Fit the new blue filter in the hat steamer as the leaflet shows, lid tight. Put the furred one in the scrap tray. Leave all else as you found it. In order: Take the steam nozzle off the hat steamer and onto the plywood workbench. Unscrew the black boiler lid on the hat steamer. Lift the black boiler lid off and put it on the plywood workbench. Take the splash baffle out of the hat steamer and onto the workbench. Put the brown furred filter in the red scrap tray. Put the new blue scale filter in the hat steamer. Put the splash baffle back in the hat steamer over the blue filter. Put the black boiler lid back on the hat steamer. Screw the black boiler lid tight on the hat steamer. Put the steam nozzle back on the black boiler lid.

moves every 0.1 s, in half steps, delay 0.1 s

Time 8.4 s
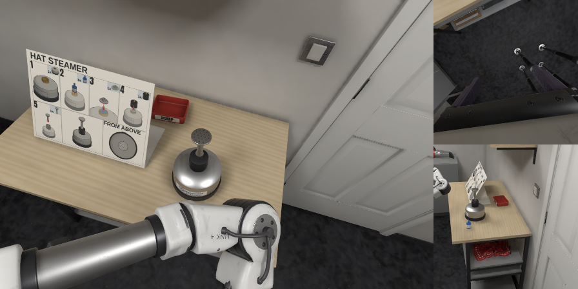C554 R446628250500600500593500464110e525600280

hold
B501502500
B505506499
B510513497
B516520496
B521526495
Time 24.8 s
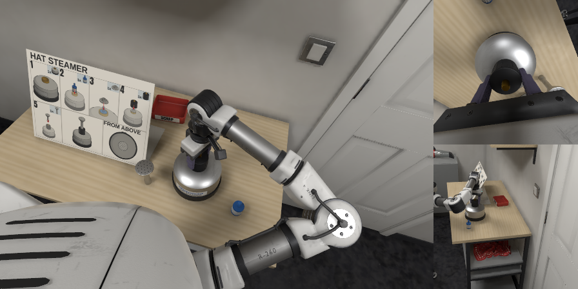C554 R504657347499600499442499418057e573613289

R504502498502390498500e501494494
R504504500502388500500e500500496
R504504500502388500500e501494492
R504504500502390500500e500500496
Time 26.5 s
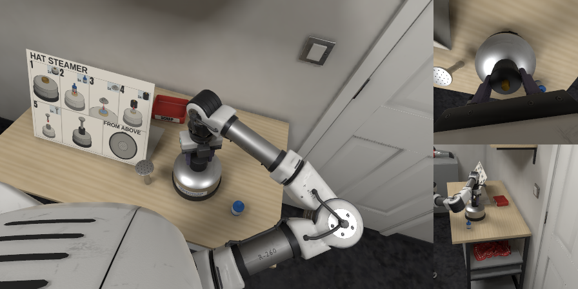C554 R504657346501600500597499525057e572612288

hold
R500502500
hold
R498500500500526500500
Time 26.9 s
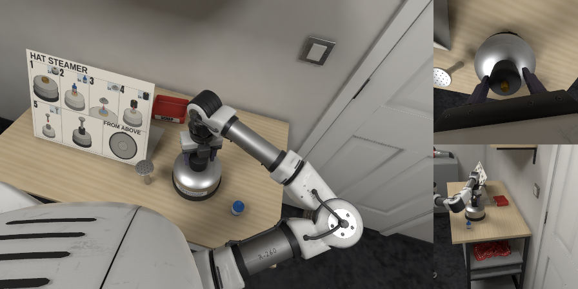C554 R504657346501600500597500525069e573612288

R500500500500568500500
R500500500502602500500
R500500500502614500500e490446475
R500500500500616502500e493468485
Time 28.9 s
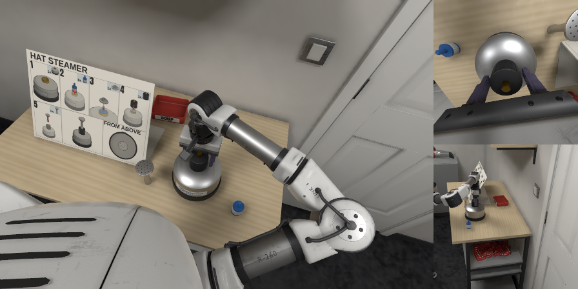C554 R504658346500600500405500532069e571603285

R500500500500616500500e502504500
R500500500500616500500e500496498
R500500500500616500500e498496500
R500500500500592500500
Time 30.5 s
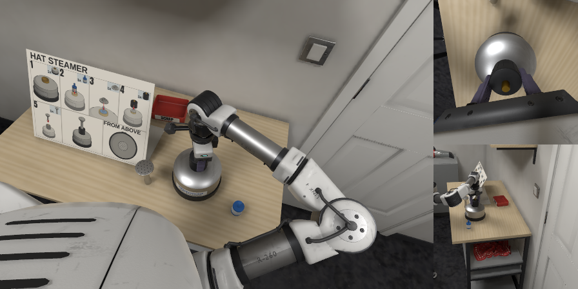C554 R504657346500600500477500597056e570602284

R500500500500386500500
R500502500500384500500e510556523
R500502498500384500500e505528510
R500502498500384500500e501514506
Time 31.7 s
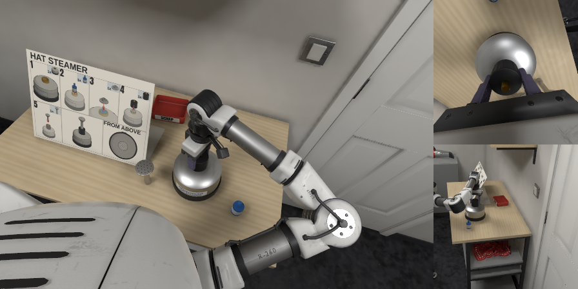C554 R504657346500600500451499413056e573613289

R502504500500384500500e502504500
R502504500500384500500e502506500
R502504500500384500500e502502498
R502504500500384500500e500500498
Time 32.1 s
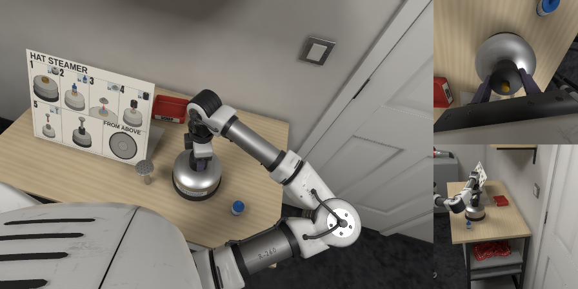C554 R504657346500600500529500404056e573614289

R502504500500384500500e502500496
R502504500500384500500e500500498
R502504500500384500500e502504498
R502504500500384500500e500500498
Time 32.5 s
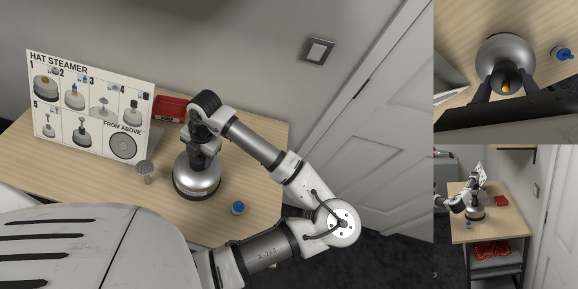C554 R504657346500600500589500455056e573614289

R502504500500384500500e502510502
R502504500500408500500e502508500
R502506500500452500500
R502506500500486500500
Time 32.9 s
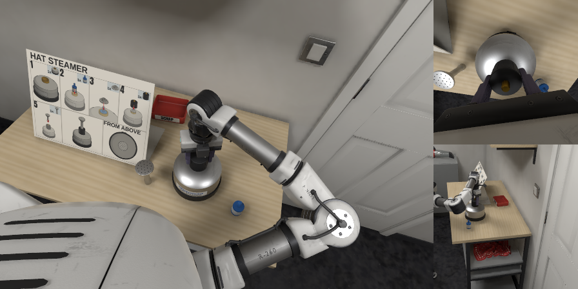C554 R504657346500600500597500523056e573615289

hold
hold
R502506500500502500515
R502506500500502500513
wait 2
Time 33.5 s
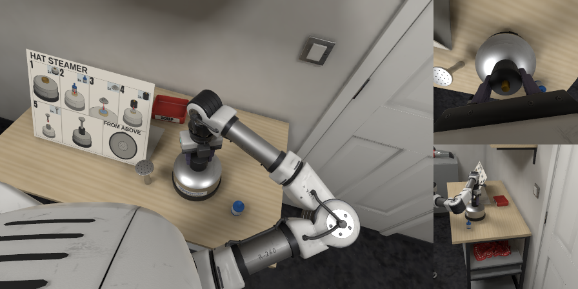C554 R504657346500600500597500525056e573615289

hold
R500500500
R498498500500508500500
R498500500500544500500
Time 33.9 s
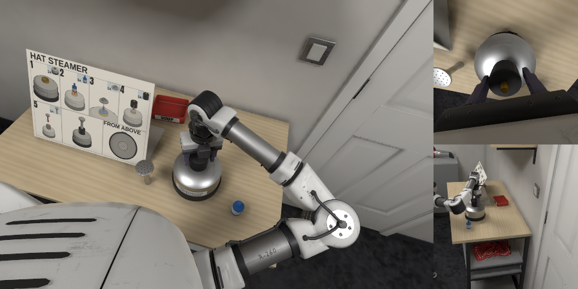C554 R504658346500600500597500524069e573615289

R500500500500586500500
R500500500500610500500e492446477
R500500500500616500500
R500500500500616500500e491464487
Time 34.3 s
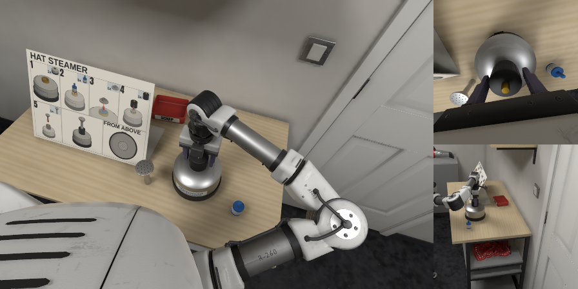C554 R504658346500600500594500467069e572609287

R500500500502616500500e497482492
R500500500502616500500e500498496
R500500500500616500500e498494498
R500500500500616502500e502508502
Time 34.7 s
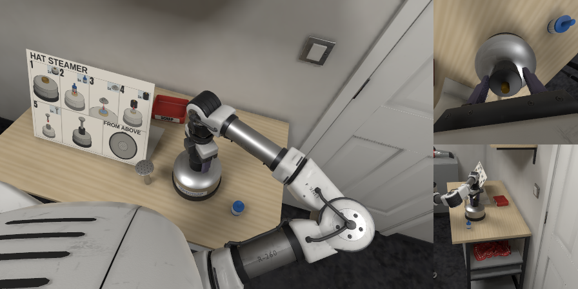C554 R504658346501600500541500409069e571603285

R500498500500616500500e500496498
R500500500500616500500e502504500
R500500500500616500500e500498498
R500500500502616500500e502508502
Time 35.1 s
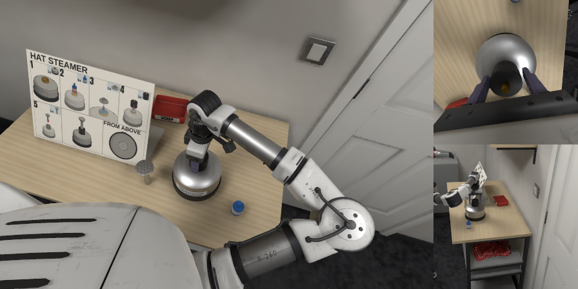C554 R504657346500600499462500407069e571603285

R500500500500616500500e500496498
R500500500500616500500e500500500
R500500500500616500500e502504500
R500500500500616500500e500502500
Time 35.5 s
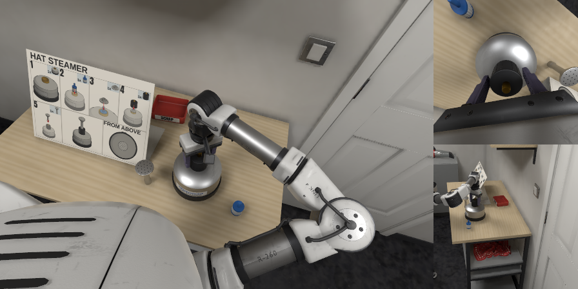C554 R504657346500600500407500463069e571603285

R500500500500616500500e500500500
R500500500500616500500e498494498
R500500500500616500500e502506502
R500500500500616500500e498494498
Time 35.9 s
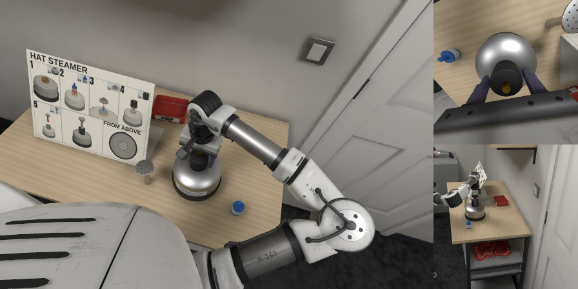C554 R504657346500600500409500542069e571603285

R500500500500616500500e500502500
R500500500500616500500e498498500
R500500500500608500500e504512504
R500500500500570500500
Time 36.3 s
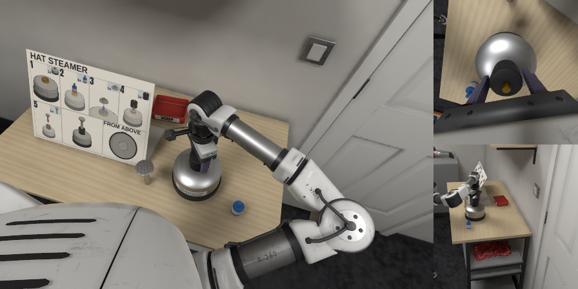C554 R504657346500600500467500594069e571604285

R500500500500530500500
hold
R500500500500500500473
hold
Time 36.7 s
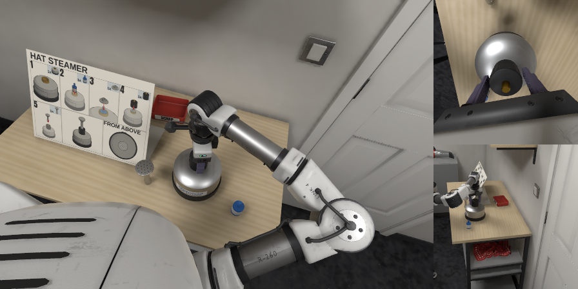C554 R504657346500600500489500599069e571604285

hold
hold
hold
hold
R500500500500492500500
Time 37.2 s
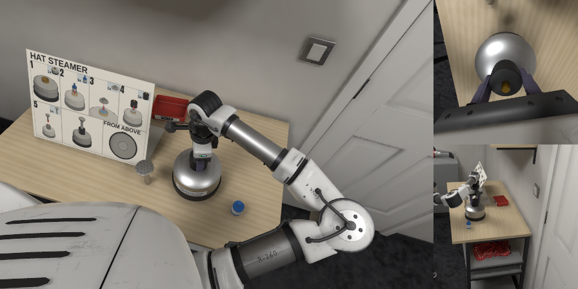C554 R504657346500600500488500599057e571604285

R500500500500454500500
R500500500500414500500e511544517
R500500500500390500500
R500502500500384500500
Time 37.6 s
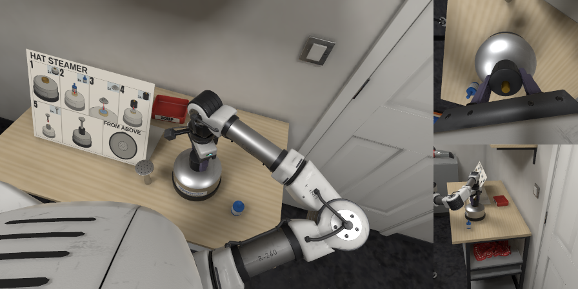C554 R504657347500600500451500587057e572608286

R500502498500384500500e503524508
R500502498500384500500e502514504
R500502498500384500500e500496496
R500502498500384500500e502506500
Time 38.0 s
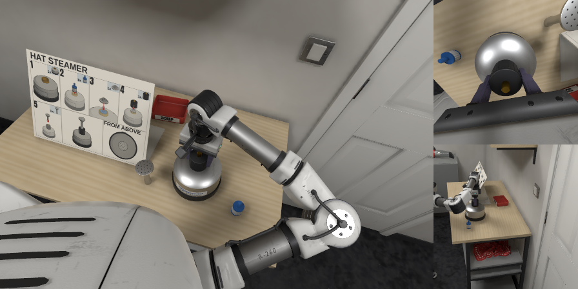C554 R504657347500600500403500525057e573614289

R500502498500384500500e500494496
R502502498500384500500e500504500
R502502498500384500500e501492494
R502502498500384500500e502504498
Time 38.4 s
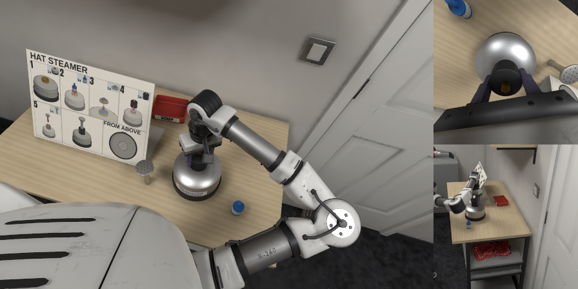C554 R504657347500600500415500448057e573614289

R502502498500384500500e501492494
R502504498500384500500e502508500
R502504498500384500500e500496496
R502504500500384500500e502506500
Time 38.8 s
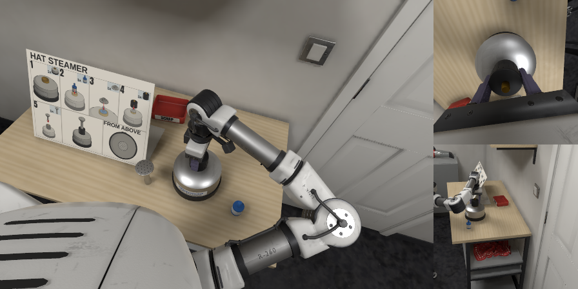C554 R504657346500600500479500402057e573614289

R502504500500384500500e501492494
R502504500500384500500e502504498
R502504500500384500500e501494494
R502504500500384500500e502508500
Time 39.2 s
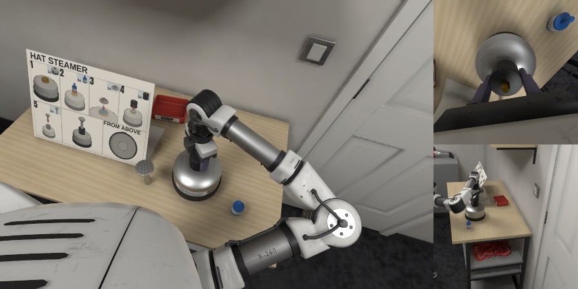C554 R504657346500600500556500417057e573613289

R502504500500384500500e500496496
R502504500500384500500e502506500
R502504500500384500500e501494494
R502506500500392500500e500504500
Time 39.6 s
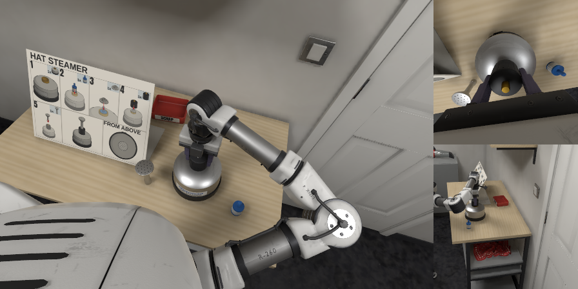C554 R504657346500600500599500483057e573613289

R502506500500430500500
R502506502500470500500
hold
hold
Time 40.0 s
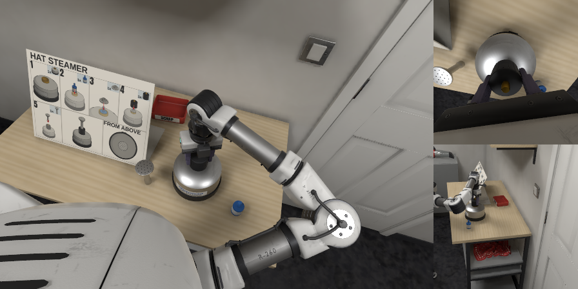C554 R504657346500600500597500525057e573614289

R502506500500502500515
R502506500500502500512
hold
hold
hold
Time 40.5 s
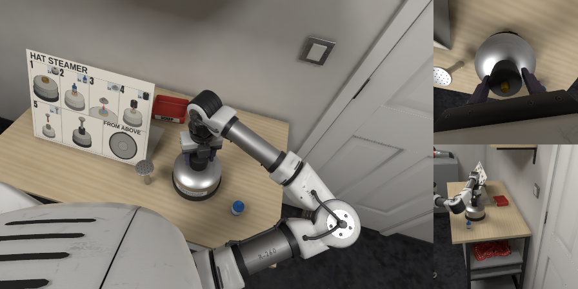C554 R504657346500600500597500525069e573614289

hold
R498500500500508500500
R500500502500546500500
R500500500500586500500
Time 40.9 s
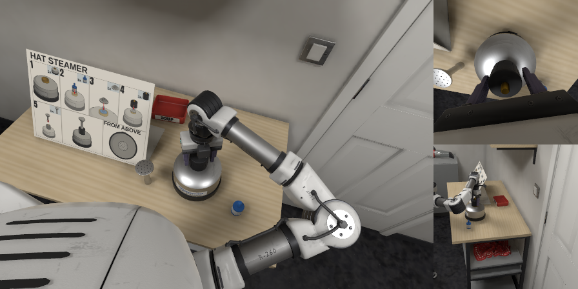C554 R504658346500600500598500520069e573614289

R500498500500610500500
R500498500500614500500e488442477
R500500500500616500500e491462485
R500500500502616500500e497482492
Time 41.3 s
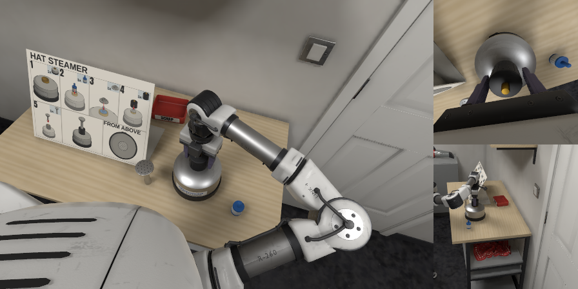C554 R504657346500600500586499448069e571606286

R500500500502616500500e502508502
R500500500500616500500
R500500500500616502500e500504500
R500500500500616500500e498492496
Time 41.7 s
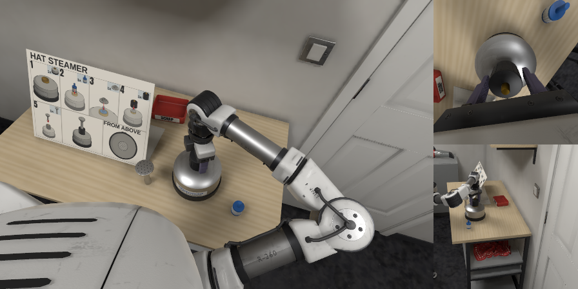C554 R504658346500600500522499402069e571603285

R500502500500616500500e502506502
R500500500500616500500e500498500
R500500500502616500500e504508500
R500500500502616500500e502508502
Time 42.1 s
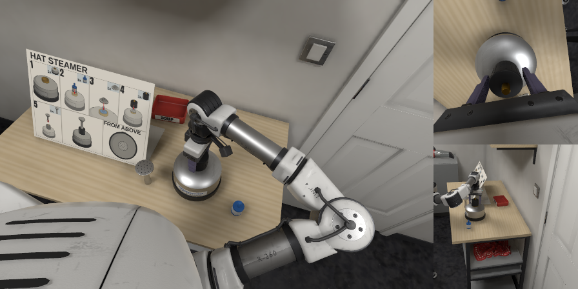C554 R504657346500600500445500417069e571603285

R500500500500616500500e500502500
R500500500500616500500e500498500
R500500500500616500500e498494498
R500500500500616500500e500498500
